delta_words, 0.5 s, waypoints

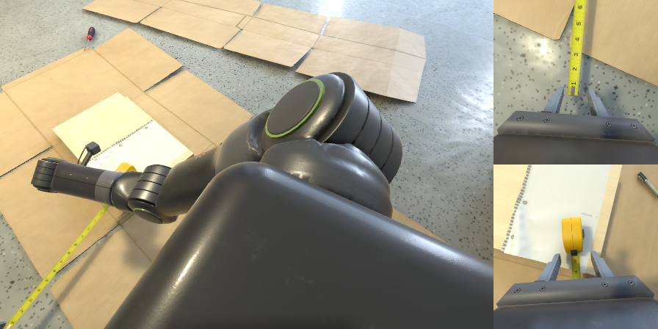R -396 694 387, 18 91 39, 91 -1 -40, 58. L -561 734 12, 11 97 23, 91 0 -41, 46. Camera 799, 0 83 55, 100 0 0

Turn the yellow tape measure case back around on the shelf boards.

R right 15 down 13 away 27 tipaway 0 L right 1 up 61 tipaway 0
